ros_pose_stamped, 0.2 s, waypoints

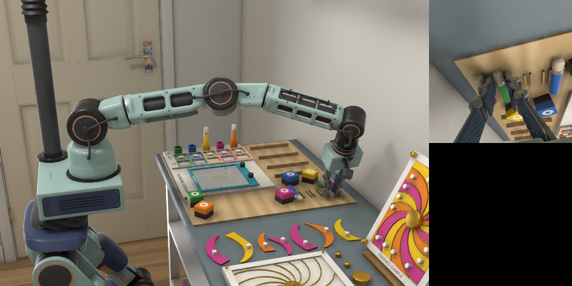R 713 -105 36, 7 42 -90, -100 2 -7, 21. Base. Camera -2 -1375 747, 25 90 -37, 96 -27 0
pose: {position: {x: 0.7126, y: -0.1048, z: 0.0355}, orientation: {x: -0.690, y: 0.690, z: 0.128, w: 0.178}}
gripper: {position: 0.0215}
base: {forward: 0.0000, left: 0.0000, turn_left: 0.000}

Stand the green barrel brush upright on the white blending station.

pose: {position: {x: 0.7138, y: -0.1042, z: 0.0353}, orientation: {x: -0.690, y: 0.690, z: 0.127, w: 0.178}}
gripper: {position: 0.0135}
